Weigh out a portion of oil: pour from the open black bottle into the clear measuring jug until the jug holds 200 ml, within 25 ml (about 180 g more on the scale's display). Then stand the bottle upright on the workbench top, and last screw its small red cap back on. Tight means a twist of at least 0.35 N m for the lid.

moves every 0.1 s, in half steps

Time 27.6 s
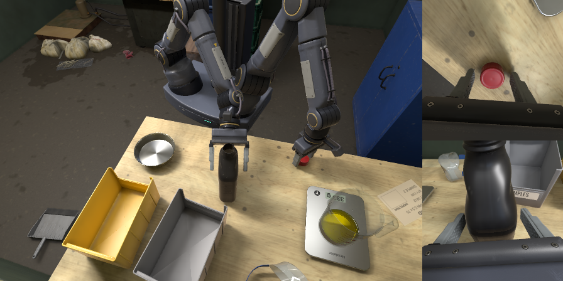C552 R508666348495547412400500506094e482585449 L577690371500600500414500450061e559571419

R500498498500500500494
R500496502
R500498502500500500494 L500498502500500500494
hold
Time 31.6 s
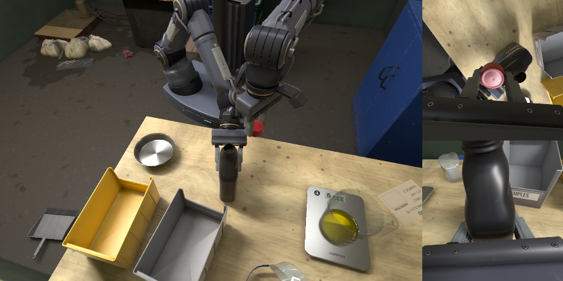C552 R508666348495547412400500506057e482585449 L522622352501600501426501433040e559570423

L410502473498496502500
L428502479498496500500
L450500487
L474500494
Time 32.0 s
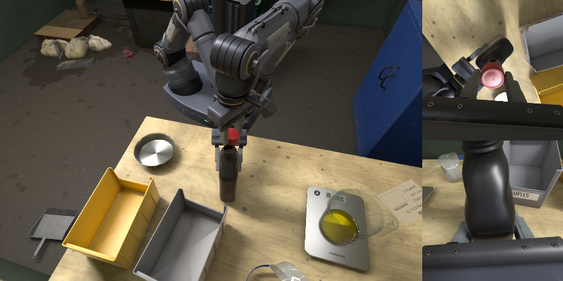C552 R508666348495547412400500506057e482585449 L508622347500600500427500432040e553572411

hold
hold
hold
hold
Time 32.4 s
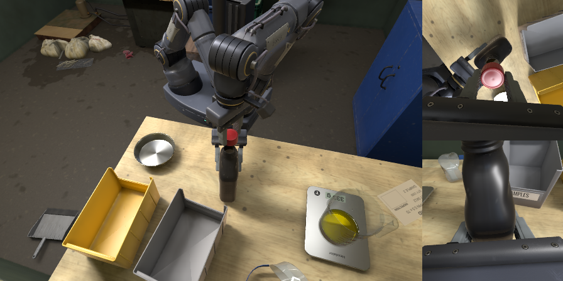C552 R508666348495547412400500506057e482585449 L508622347500600500427500432040e553572411

hold
hold
L501498504
hold
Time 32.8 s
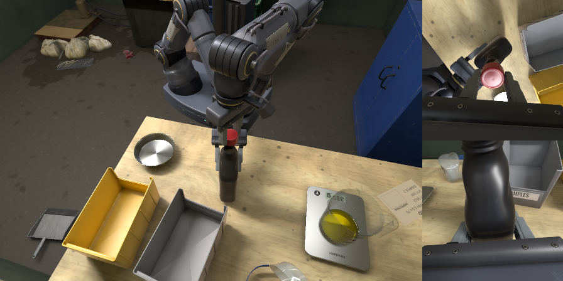C552 R508666348495547412400500506057e482585449 L508622347500600500427500432040e553572411

hold
hold
L497514505
L497530505
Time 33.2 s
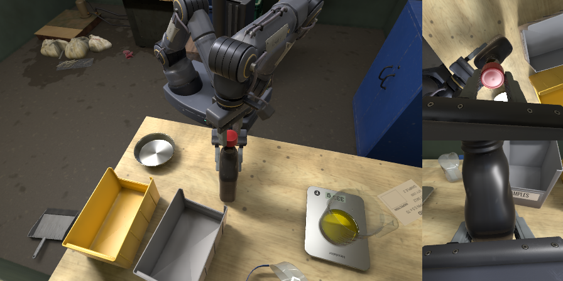C552 R508666348495547412400500506057e482585449 L508625347500600500427500432040e553572411

L497534503
L498530502500496500500
L498526502500484500500
L498520502500472500500
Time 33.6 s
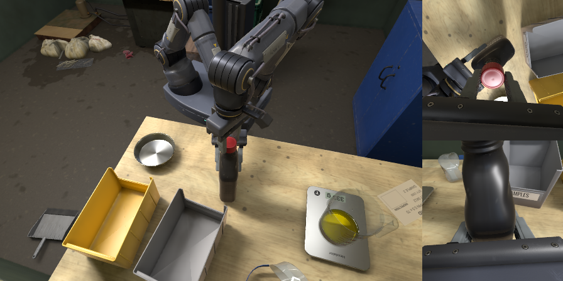C552 R508666348495547412400500506057e482585449 L507631347500600500433500426040e553572411

L498514502500468500500
L498508500500468500500
L500504500498466500500
L502504502498466500500
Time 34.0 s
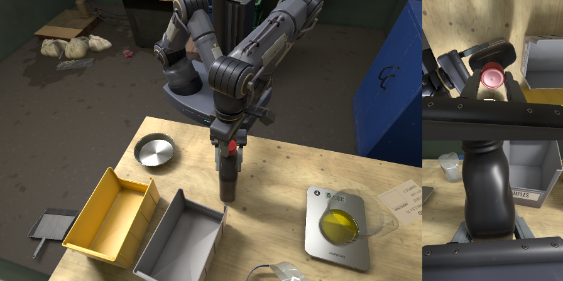C552 R508666347495547412400500506057e482585449 L507633347500600500453500411040e553572410

L503500505500466500500
L501498506500466500500
L497498507500468500500
L495498507500466500500
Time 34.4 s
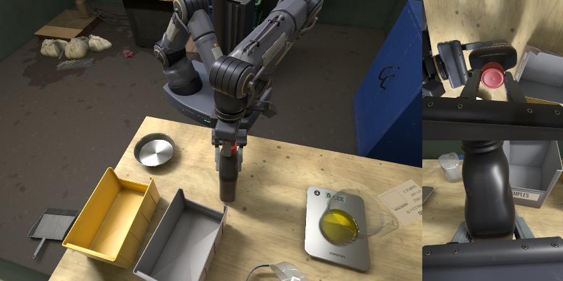C552 R508666348495547412400500506057e482585449 L508634347500600500474500403040e553572411

L495500503500466500500
L497500503500468500500
L498498500500468500500
L500498500500468500500
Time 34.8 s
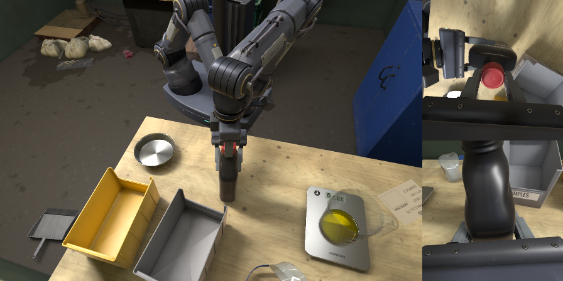C552 R508666348495547412400500506057e482585449 L507634347500600500499500400040e552572411

L500502502500480500500
L501504504
L501502504
L501500504
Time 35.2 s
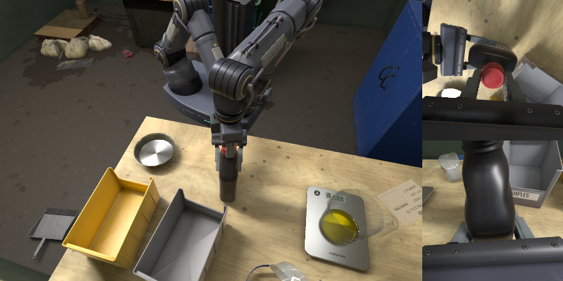C552 R508666348495547412400500506057e482585449 L507635347500600500508500400040e552572411

hold
hold
L498504502
L498512502
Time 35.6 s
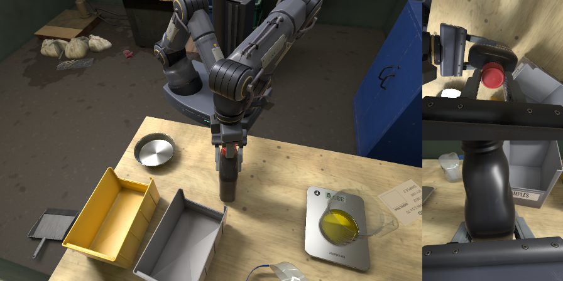C552 R508666348495547412400500506057e482585449 L507636347500600500508500400040e552572411

L500514502
L501510504500504500500
L499508504500532500500
L499508504500562498500
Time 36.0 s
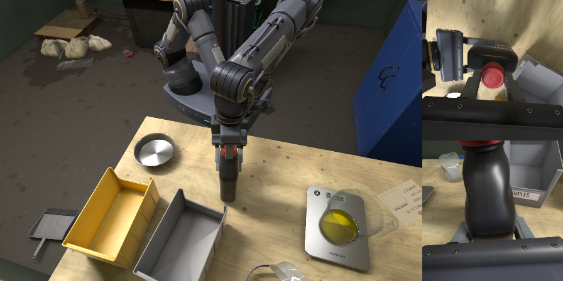C552 R508666348495547412400500506057e482585449 L507637347500600500492500400040e553572411

L499508504500586498500
L498508502500598498500
L498508502500602498500
L498508502500606500500
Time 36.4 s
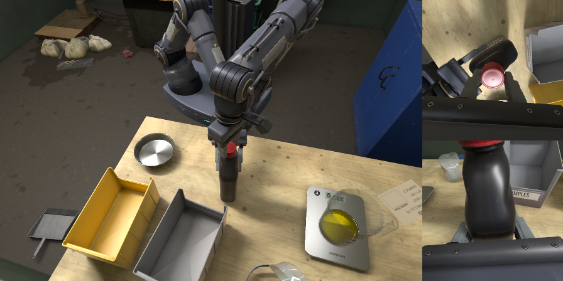C552 R508666348495547412400500506057e482585449 L507637347500600500428500430040e553572411

L500508502500604500500
L498508502500606500500
L498508500498604500500
L498508500498604500500
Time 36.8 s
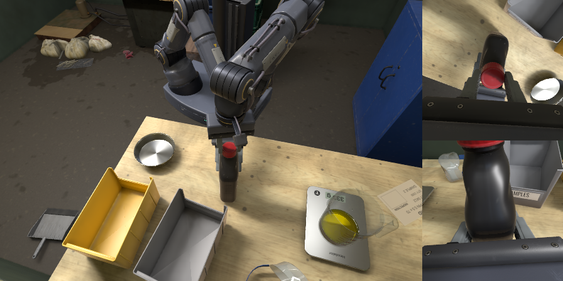C552 R508666348495547412400500506057e482585449 L508637347500600500400500491040e553572410

L498508500498606500500
L496508501498606500500
L496508501498604500500
L496508501498602500500
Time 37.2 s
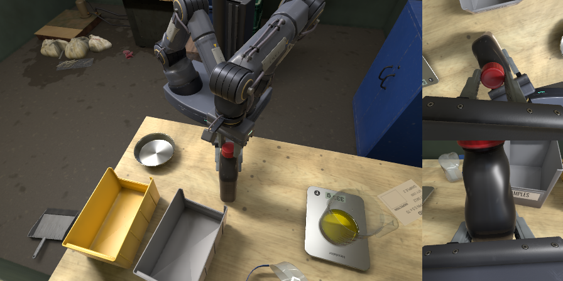C552 R508666348495547412400500506057e482585449 L508637347501600500429500570040e554572410

L496508501498604500500
L496508501500606502500e508506492
L496508501500606502500
L496508501498604502500
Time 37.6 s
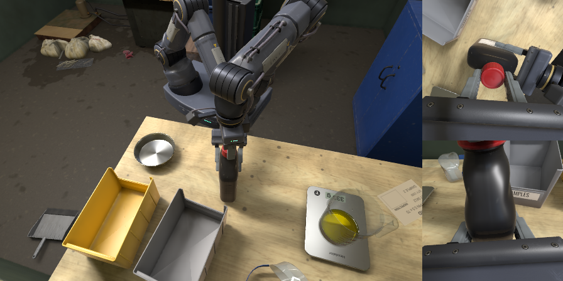C552 R508666348495547412400500506057e482585449 L508637347501600500499500600040e555573409

L495508503498604502500
L495508503500604502500
L495508503500606502500
L495508503500604502500
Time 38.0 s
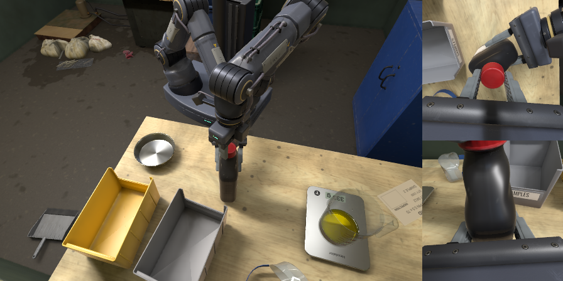C552 R508666348495547412400500506057e482585449 L508637347501600500569499573040e556574408

L495508505500604502500
L495508505500606502500
L497508505500594502500
L497508505500574502500
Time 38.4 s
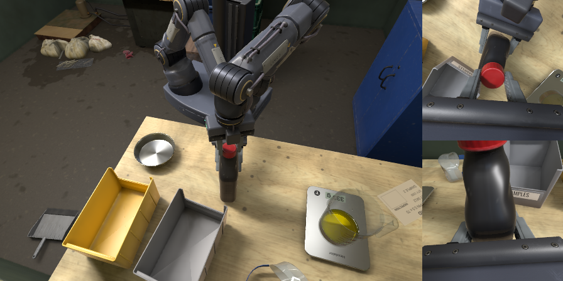C552 R508666348495547412400500506057e482585449 L508637347500600499599500510040e556574408

L497508505500546502500
hold
hold
hold
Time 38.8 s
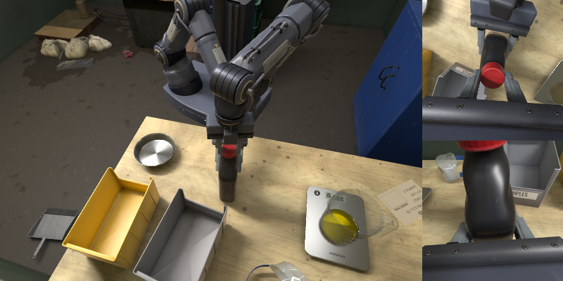C552 R508666347492547412400500509057e482586449 L508637347500600499600500500040e556574408

R501498504500494500534 L497508507502508500526
hold
hold
hold
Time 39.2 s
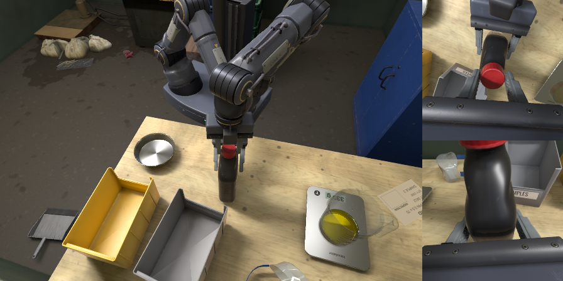C552 R508666348493547412400500508068e482585449 L507638347500600500600500499043e556574408

L499506504
hold
hold
hold
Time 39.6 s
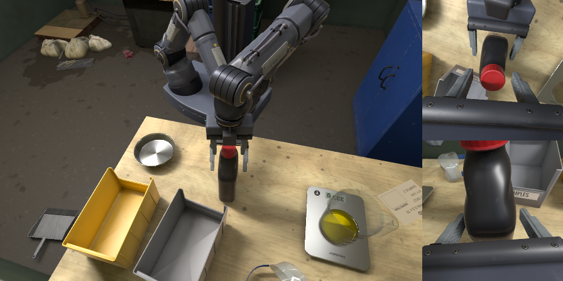C552 R508666348495547412400500506091e482585449 L507639347500600500600500497066e556574408

R501496514 L500488502
R502492536 L502472502
R502486563 L512454499
R498480584 L529442493
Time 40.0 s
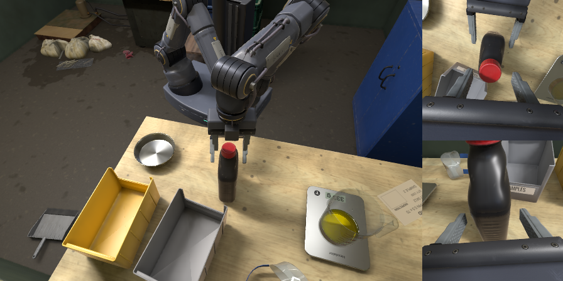C552 R508664357495547412400500506091e481582453 L509631346500600500600500497066e556574409

R497478585 L546444484
R496480564e492474545 L557460479
R495486540500500500500 L557476479
L546488484
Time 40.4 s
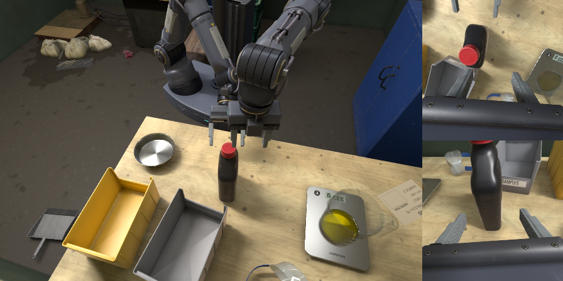C552 R507661369495547412400500506091e478576463 L520624342500600500600500497066e558573410

L528494490
hold
hold
R499498504 L499498504
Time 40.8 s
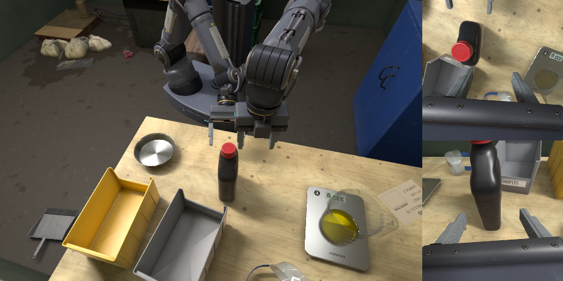C552 R507661369495547412400500506091e478576463 L524624340500600500600500497066e558573410

hold
hold
hold
R501500504
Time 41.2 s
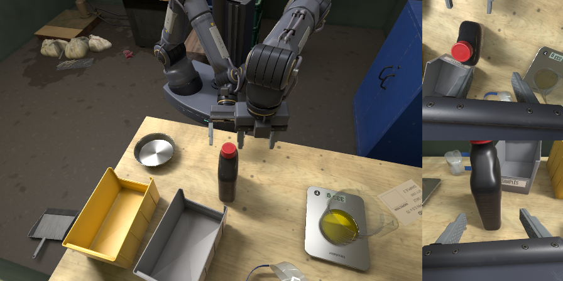C552 R507661369495547412400500506091e478576463 L524624341500600500600500497066e558573410

hold
hold
hold
hold
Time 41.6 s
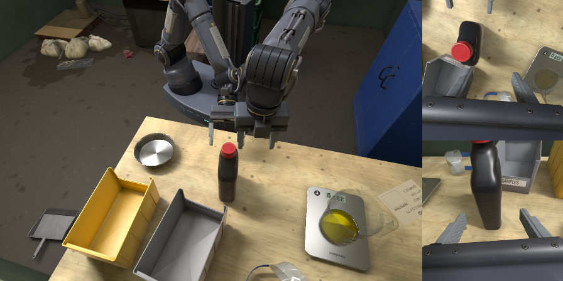C552 R507661369495547412400500506091e478576463 L524624341500600500600500497066e558573410

hold
hold
hold
hold
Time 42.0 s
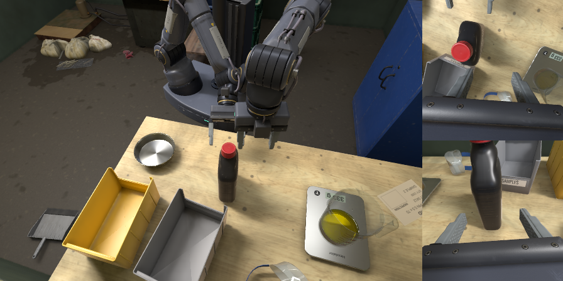C552 R507661369495547412400500506091e478576463 L524624341500600500600500497066e558573410

hold
hold
hold
hold
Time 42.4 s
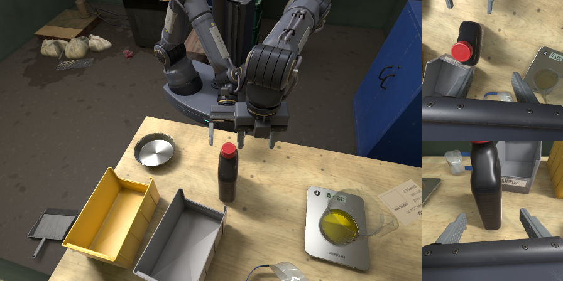C552 R507661369495547412400500506091e478576463 L524624341500600500600500497066e558573410

hold
hold
hold
hold
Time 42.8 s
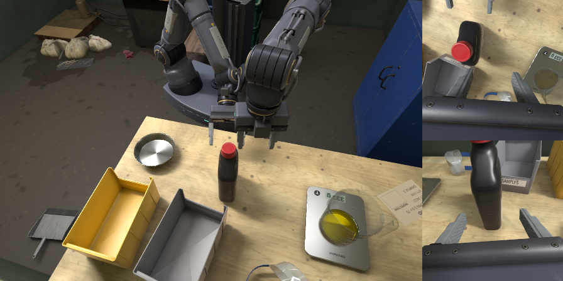C552 R507661369495547412400500506091e478576463 L524624341500600500600500497066e558573410

done
